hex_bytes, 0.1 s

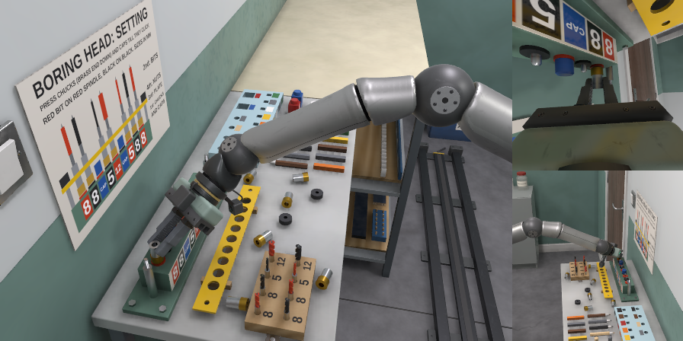R -188 596 590, -67 56 -49, 60 0 -80, 19. Base. Camera 1515, -1 59 81, 100 2 0

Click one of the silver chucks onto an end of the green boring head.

83080282D8028157FEFED800800800
